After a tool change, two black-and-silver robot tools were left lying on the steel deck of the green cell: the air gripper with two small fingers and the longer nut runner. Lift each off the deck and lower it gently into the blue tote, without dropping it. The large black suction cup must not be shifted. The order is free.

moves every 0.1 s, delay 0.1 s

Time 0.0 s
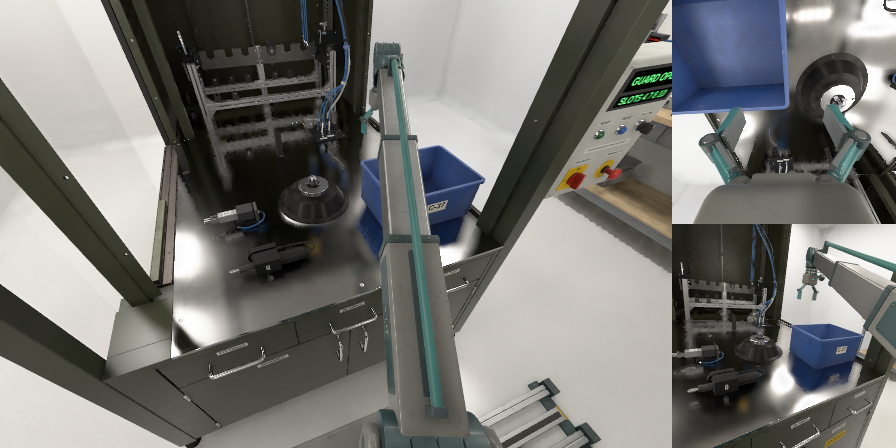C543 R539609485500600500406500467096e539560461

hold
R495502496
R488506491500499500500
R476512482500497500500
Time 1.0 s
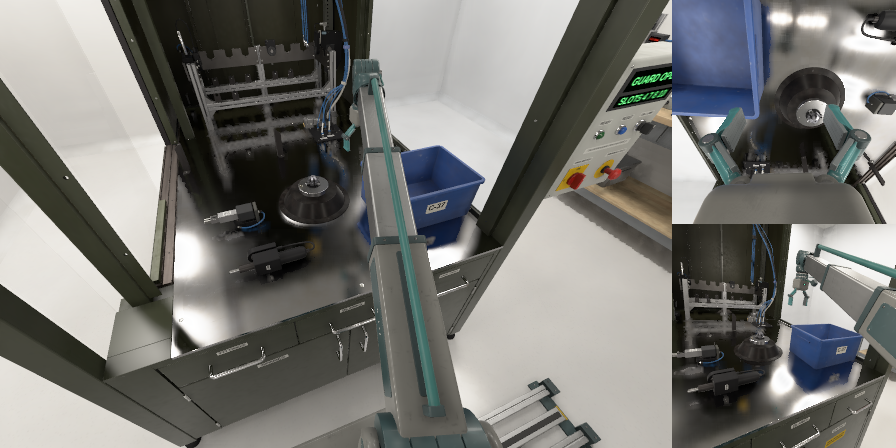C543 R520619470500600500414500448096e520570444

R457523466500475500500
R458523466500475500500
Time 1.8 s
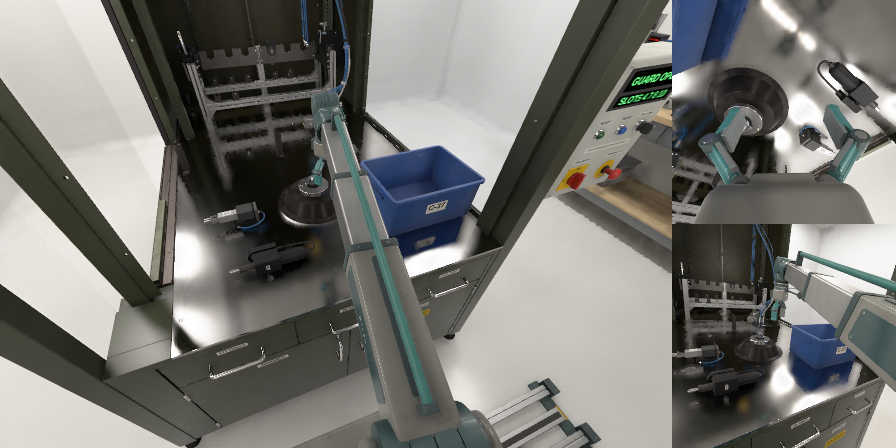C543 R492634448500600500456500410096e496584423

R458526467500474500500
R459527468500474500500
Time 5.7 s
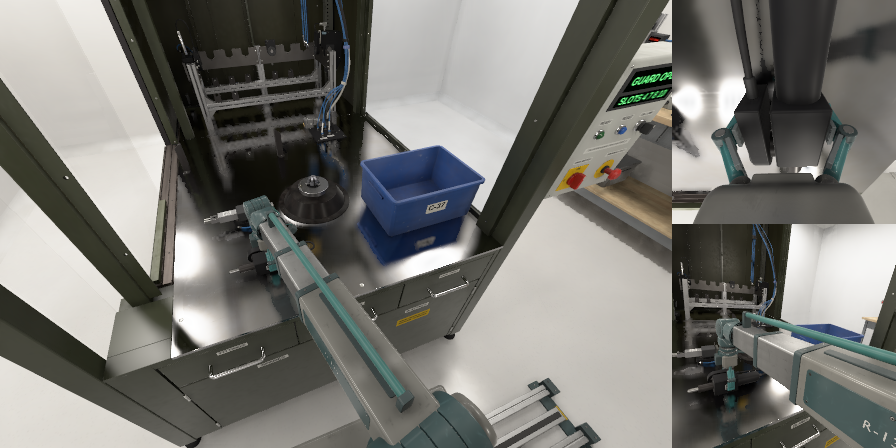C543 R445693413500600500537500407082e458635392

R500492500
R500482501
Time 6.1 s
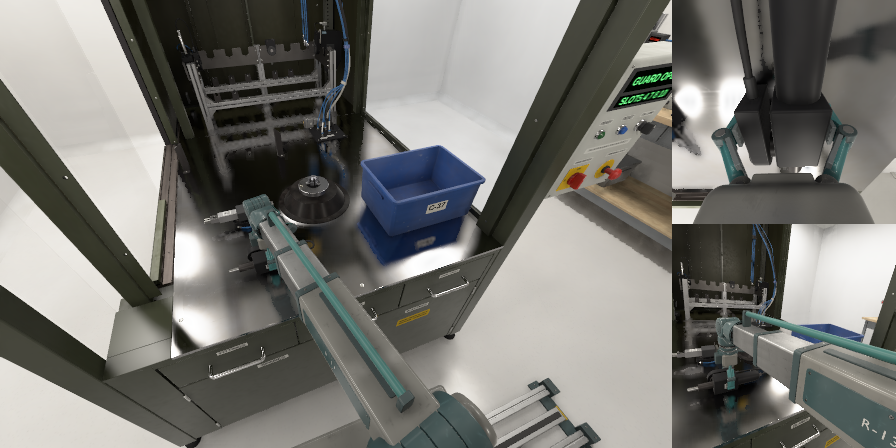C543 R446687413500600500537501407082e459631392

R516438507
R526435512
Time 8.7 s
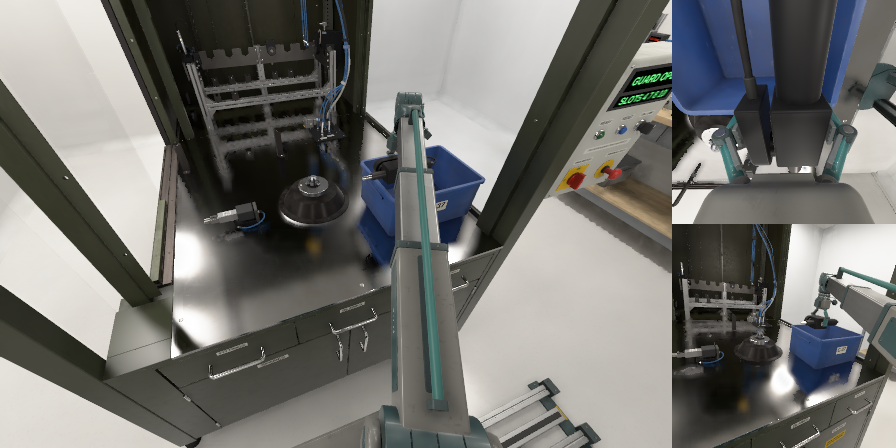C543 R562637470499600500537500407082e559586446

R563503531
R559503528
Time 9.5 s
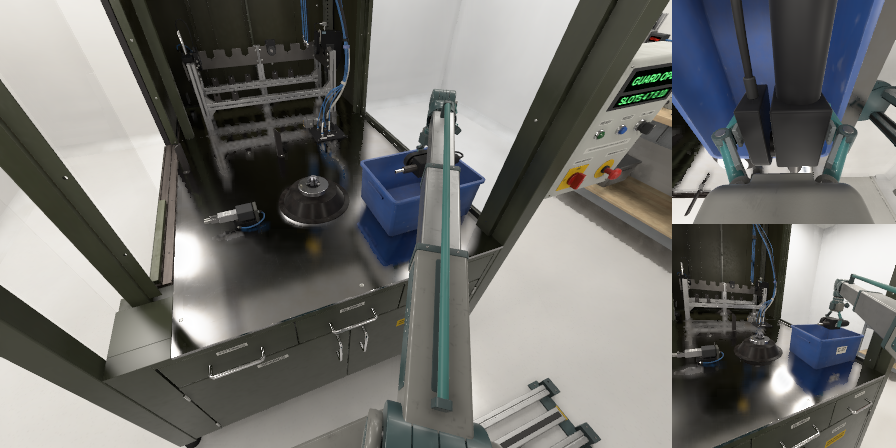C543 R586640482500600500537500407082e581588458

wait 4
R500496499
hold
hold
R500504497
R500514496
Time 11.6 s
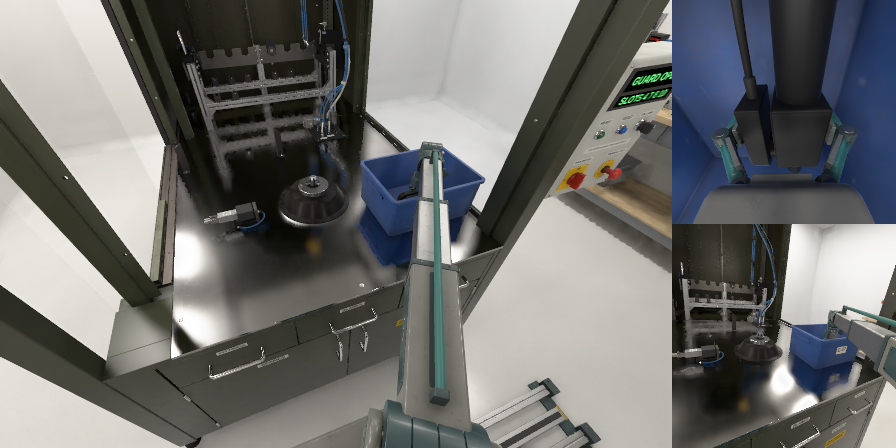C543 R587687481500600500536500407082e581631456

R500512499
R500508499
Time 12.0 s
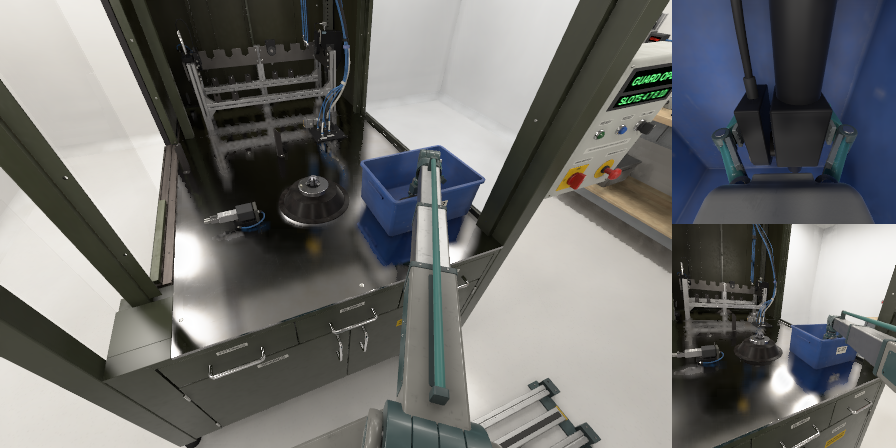C543 R587692481500600500536500407082e581634456

hold
R500502500500500500514
R500500500
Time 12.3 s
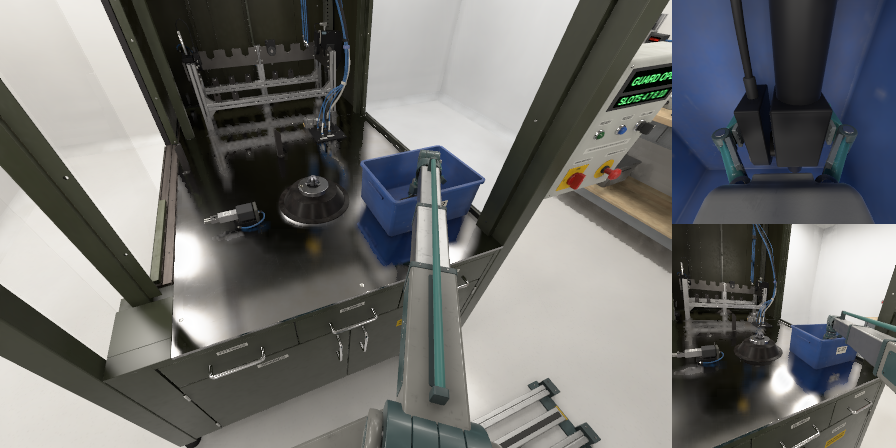C543 R587692481500600500536500407082e581634457

hold
hold
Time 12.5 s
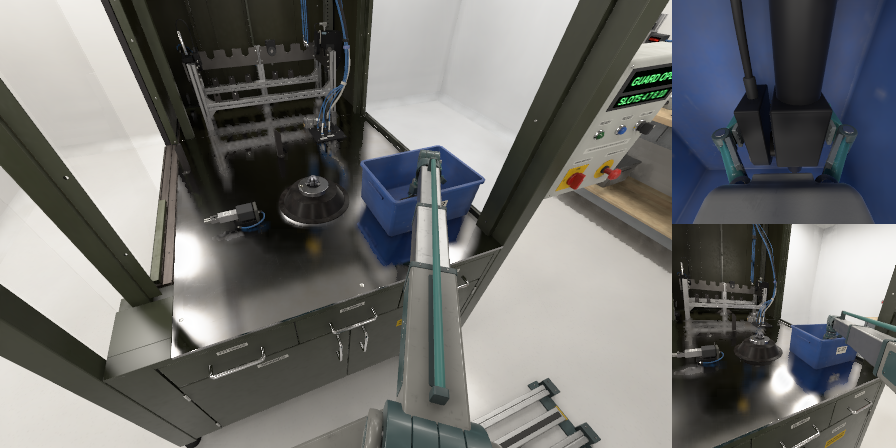C543 R587692481500600500536500407087e581634457

hold
hold
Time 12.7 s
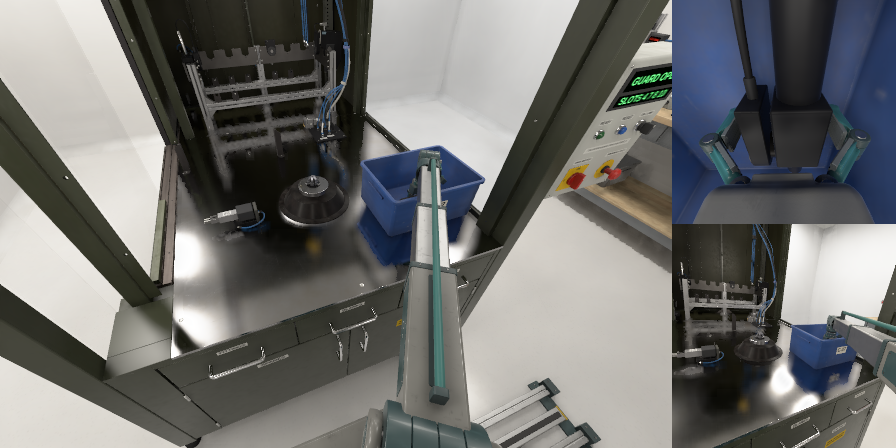C543 R587692481500600500536500407096e581634457

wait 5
R500490500
R500477500
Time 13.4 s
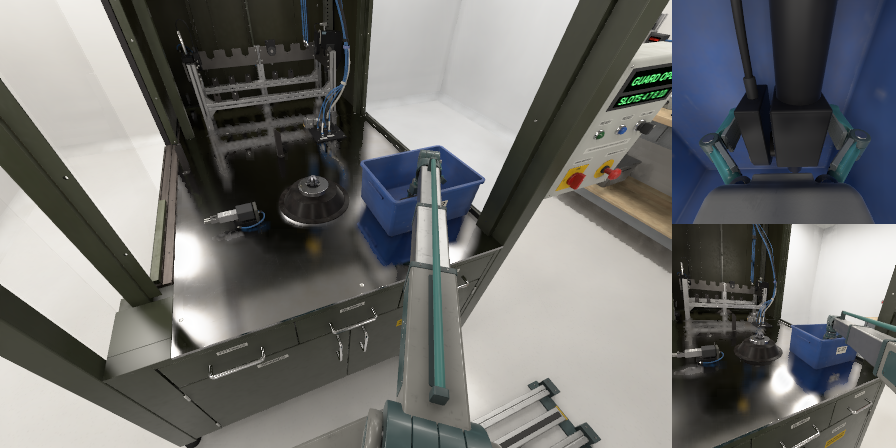C543 R587692481500600500536500407096e581634457

R499459500
R496445500
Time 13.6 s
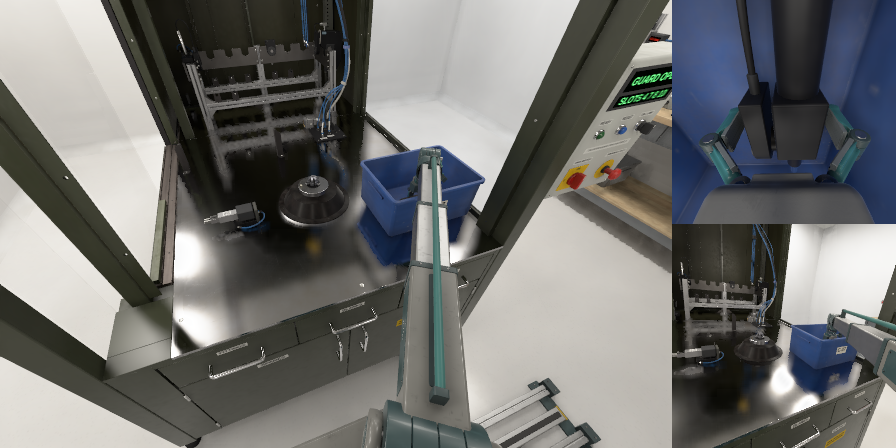C543 R587686481500600500536500407096e581629457

R487437499
R476434498
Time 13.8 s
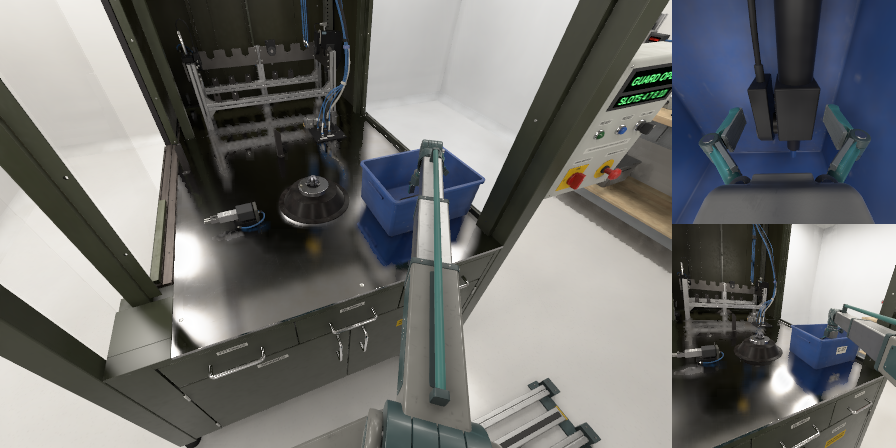C543 R585674481500600500536501407096e580620457

R462438496
R452444496
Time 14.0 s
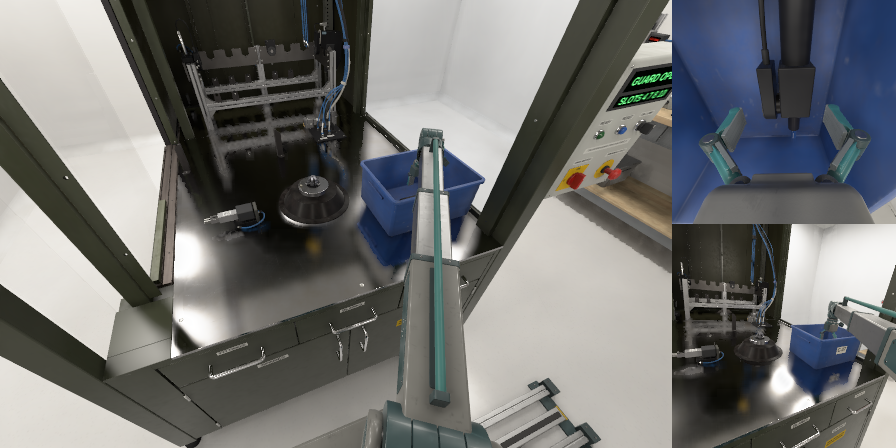C543 R581666481500600501536501407096e576611456

R443452495
R437458494
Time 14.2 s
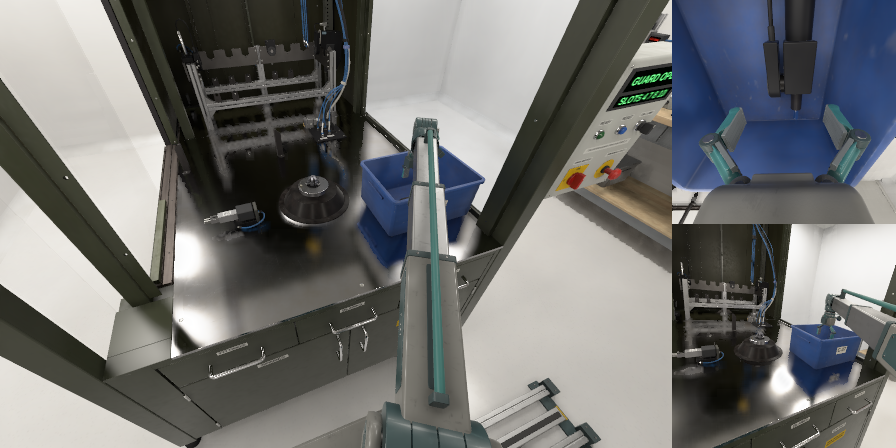C543 R572658480500600500536500407096e568604455

R433465494
R430471493
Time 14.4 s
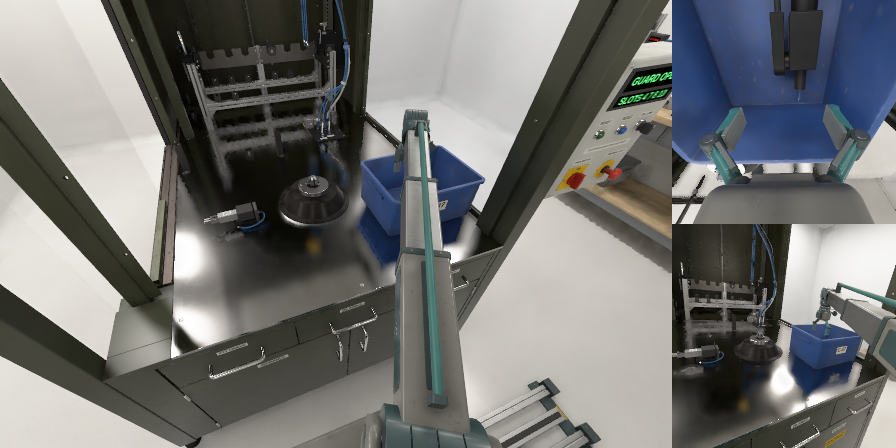C543 R562652479500600500536500407096e559598454

R428476494
R426480493
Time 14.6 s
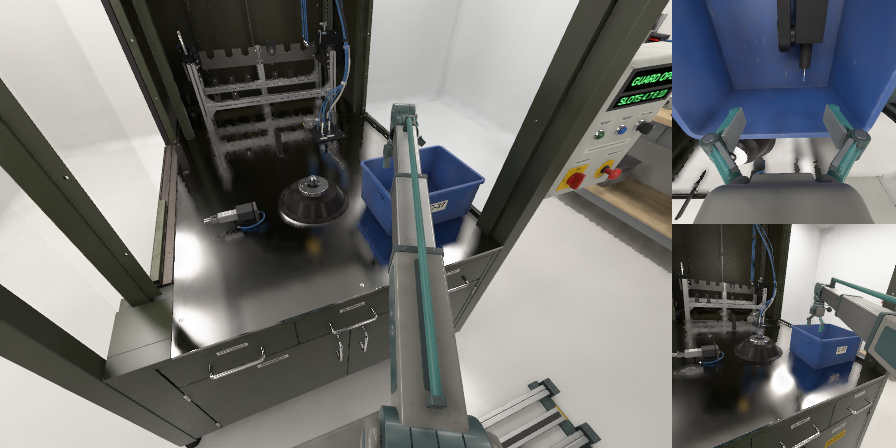C543 R551647478500600500536500407096e549595453

R426484494
R425487493
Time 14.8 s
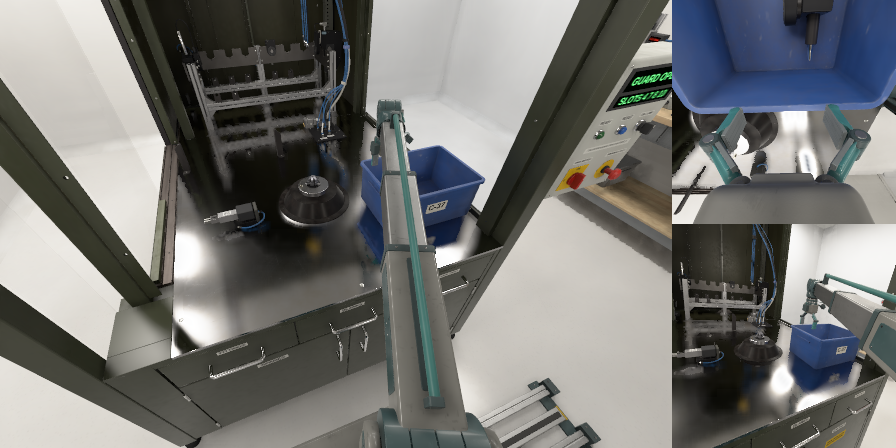C543 R539645477500600500536500407096e538592452

R425490493
R424493493
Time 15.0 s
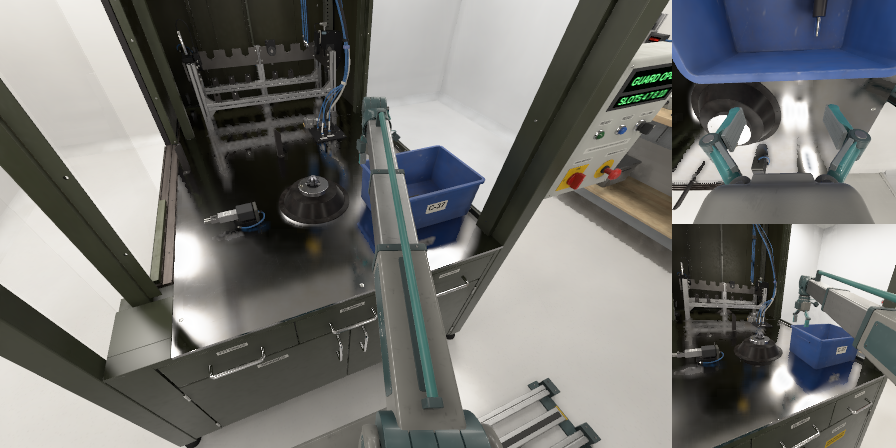C543 R527643476500600500536500407096e528590451

R424495493
R424497493
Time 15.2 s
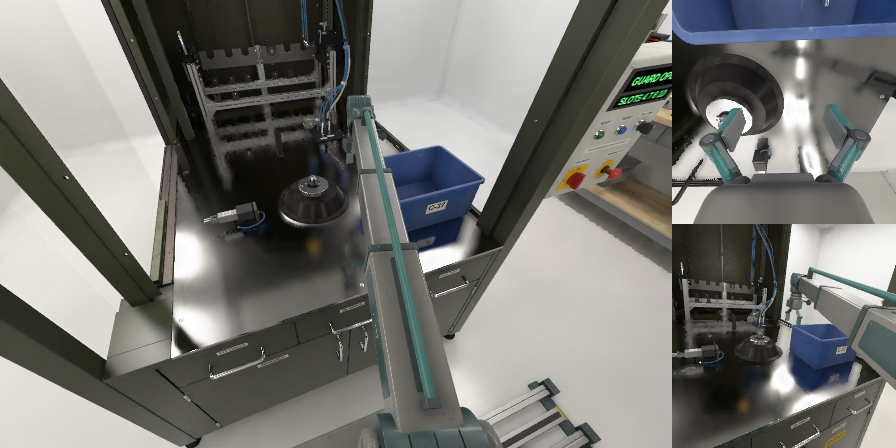C543 R515642475500600500536500407096e517590450

R424500493
R424502493
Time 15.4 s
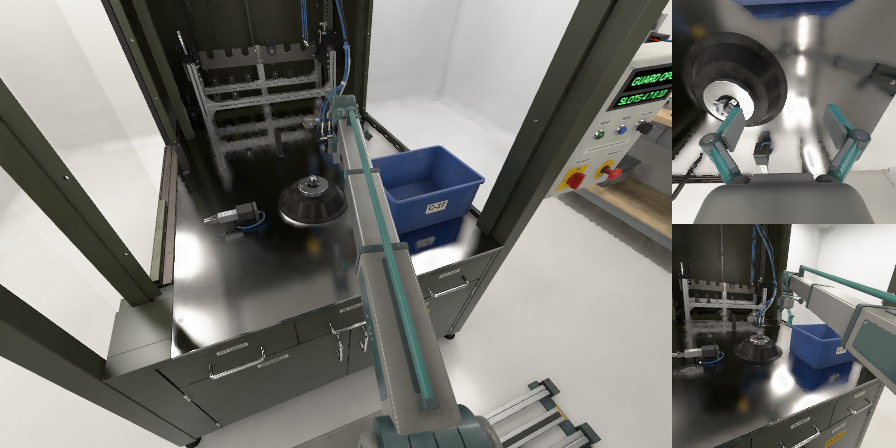C543 R502641474500600500536500407096e506589449

R423505493
R424507493
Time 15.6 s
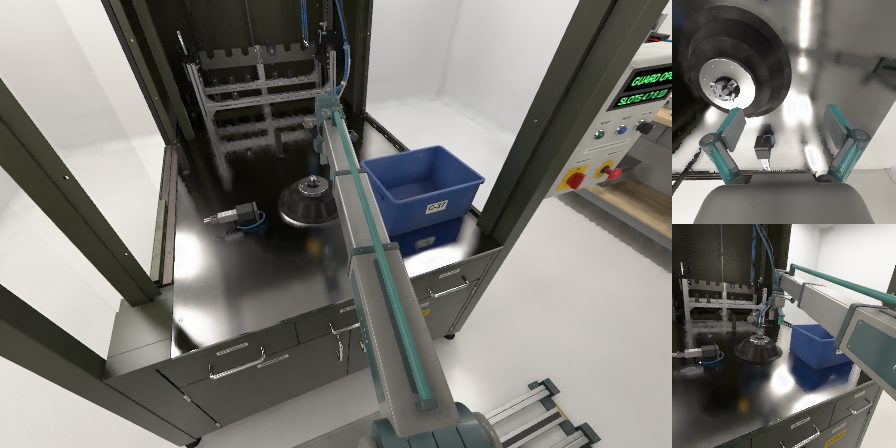C543 R490642473500600500536500407096e495590448

R424509493
R425511493
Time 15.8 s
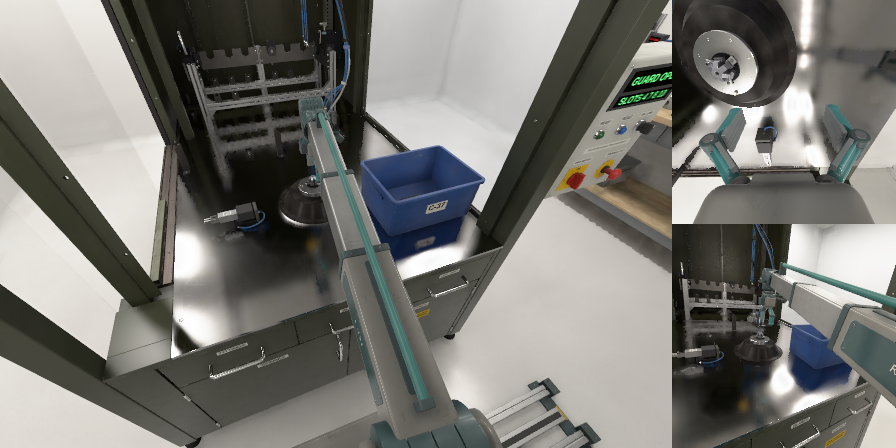C543 R475644471500600500536500407096e485591448

R425514493
R425516493
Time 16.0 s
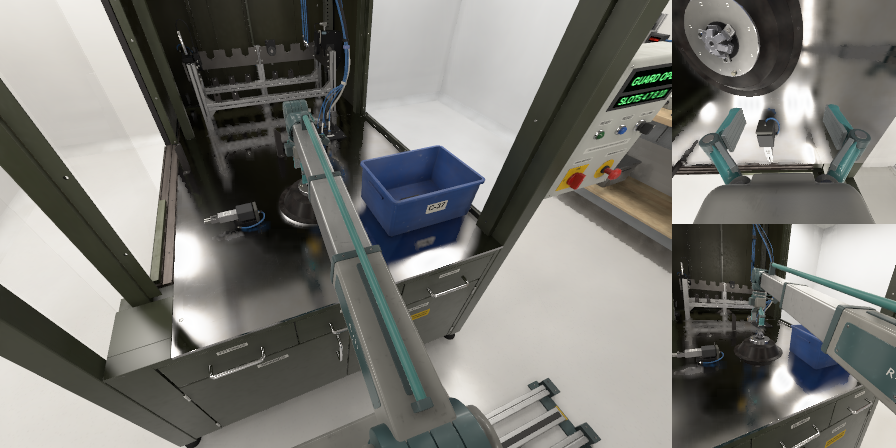C543 R466645470500600500536500407096e474593447

R426519494
R427522494
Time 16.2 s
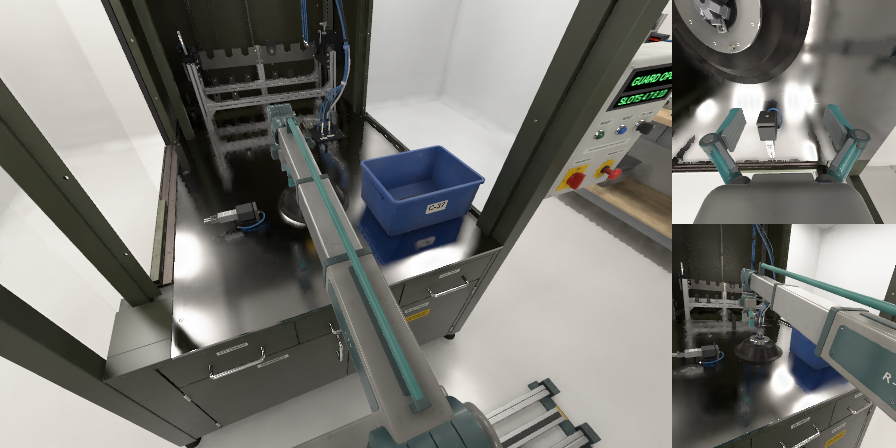C543 R454648469500600500536500407096e463595446

R428525494
R429528493500499500500
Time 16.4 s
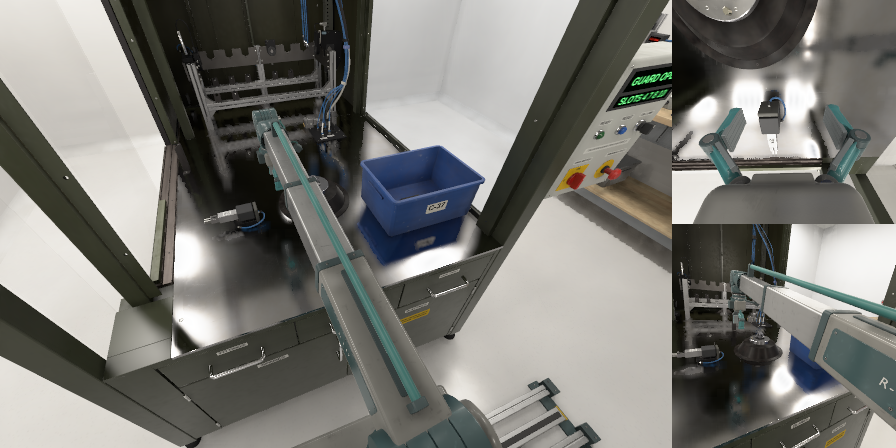C543 R440653468500600500536500407096e453598446

R431532493
R434536494
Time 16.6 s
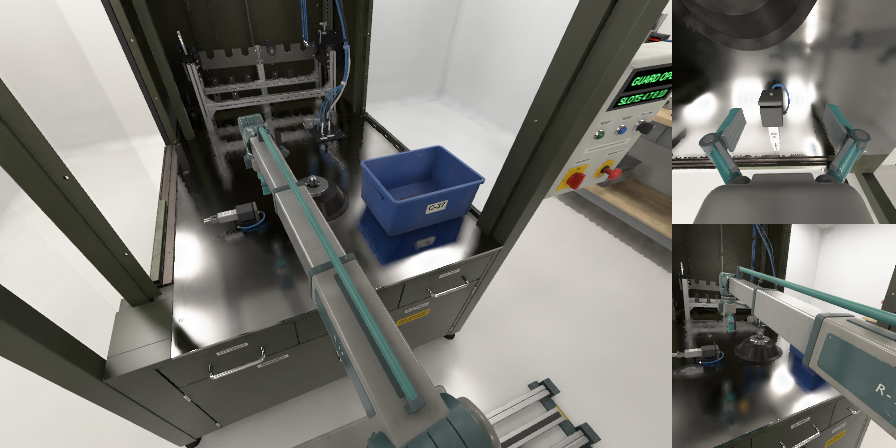C543 R431657467500600500536500407096e442603445

R439539495
R445540495
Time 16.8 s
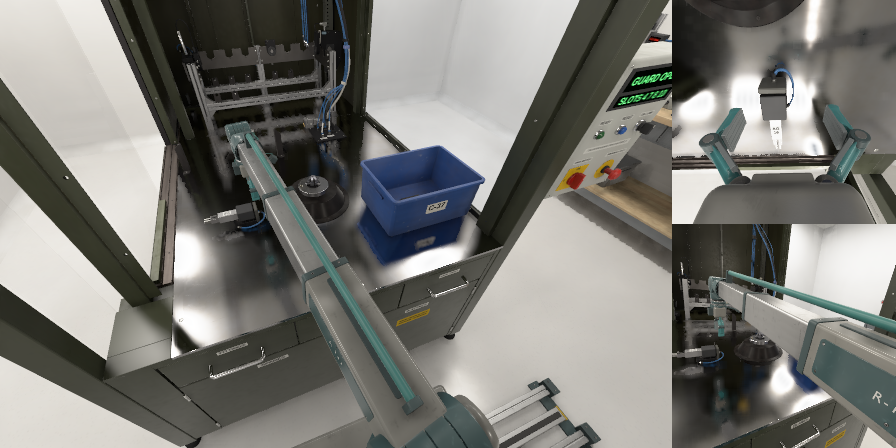C543 R419664466500600500537500407096e433608445

R456536496
R468529497
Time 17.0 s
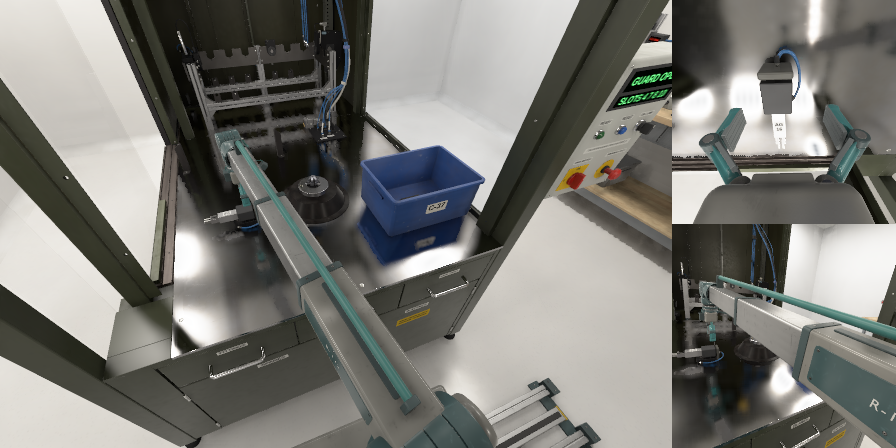C543 R413669466500600500537500407096e426614444

R481519498
hold
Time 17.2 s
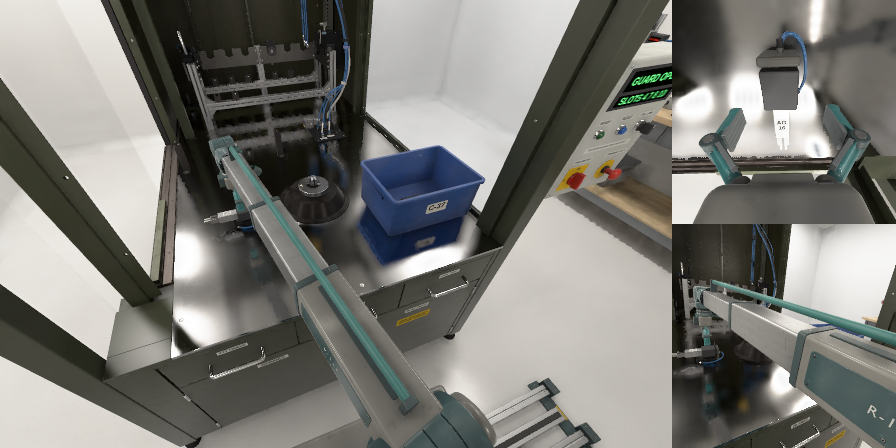C543 R409673465500600500537500407096e422617444

hold
hold
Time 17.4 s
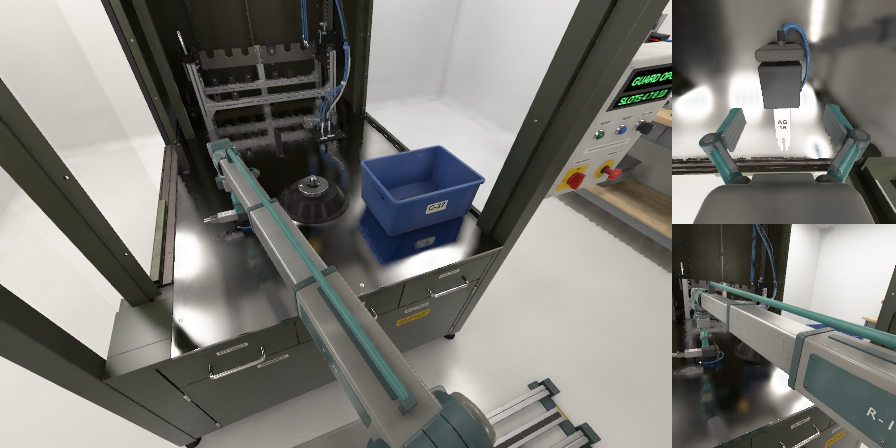C543 R408674465500600500537500407096e422618444

hold
R503504503500501500500
R504509506
R504518506
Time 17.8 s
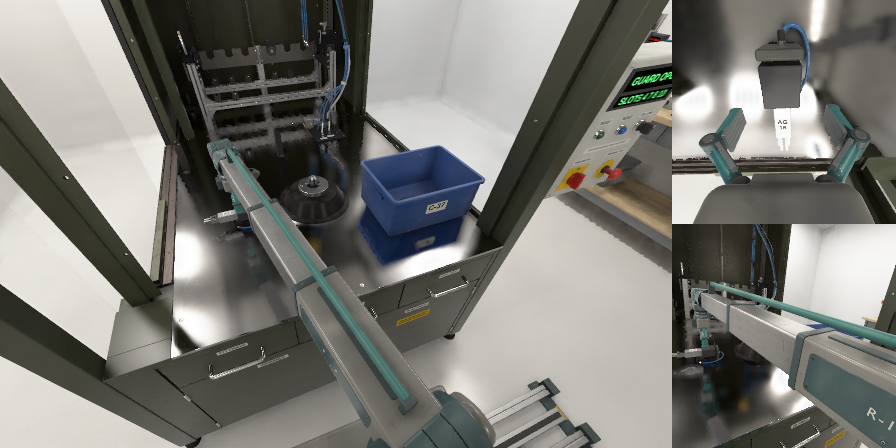C543 R408674466500600500536500407096e422619445

R503526504500501500500
R501531501
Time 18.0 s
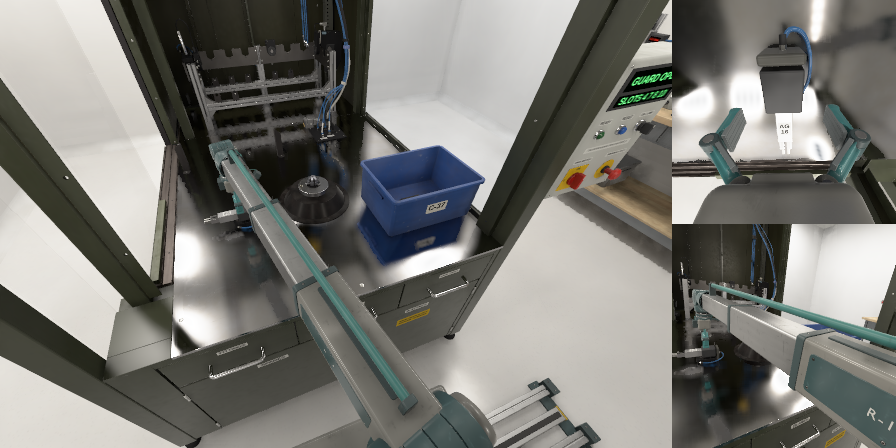C543 R409677467500600500536500407096e422622446

R500532500
R500527500
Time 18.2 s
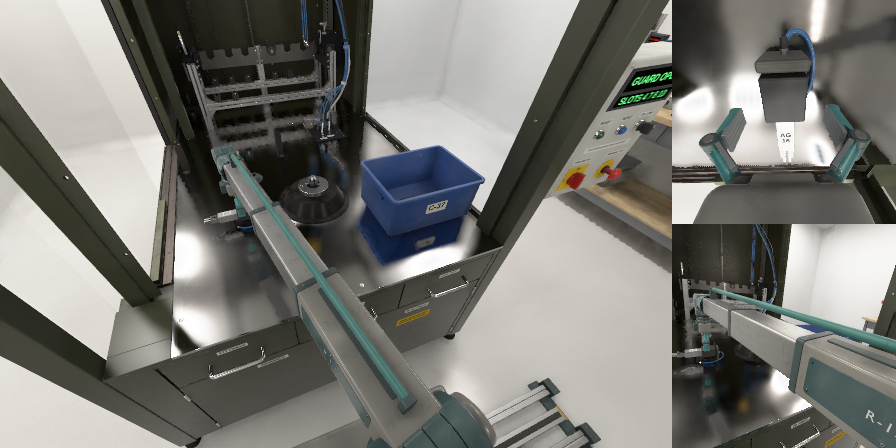C543 R409682467500600500535500406096e423626446

R500521500
R500511500
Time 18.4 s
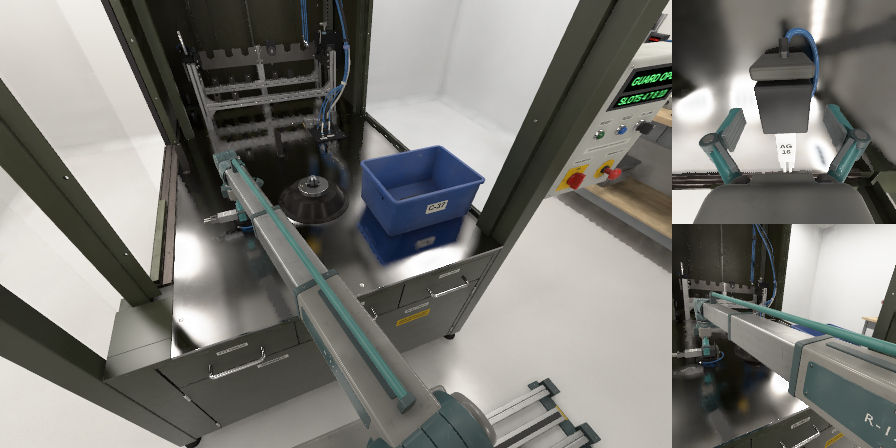C543 R409687467500600500535500406096e423630446

hold
R500502500
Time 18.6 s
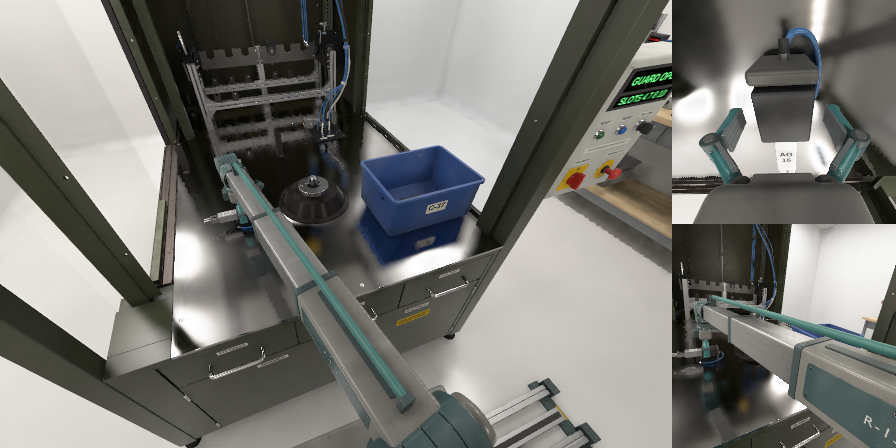C543 R409689467500600500535500406096e423631446

R500501500500500500460
R500500500500500500460
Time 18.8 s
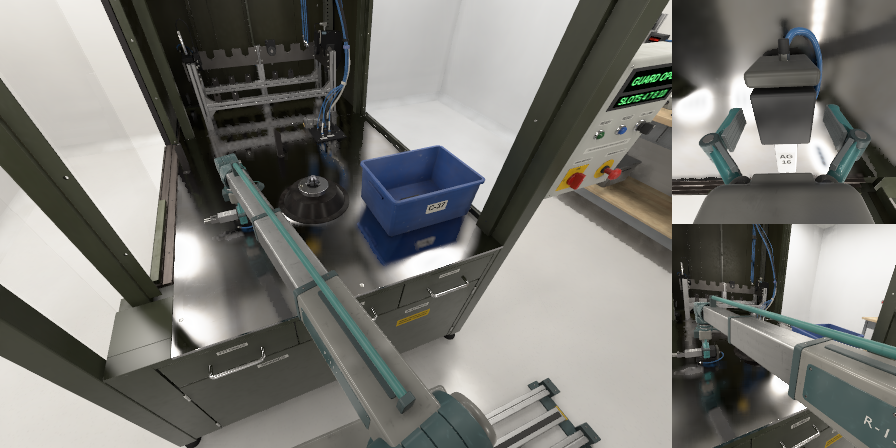C543 R409689467500600500535500406096e423631446

R500500500500500500460
R500500500500500500460
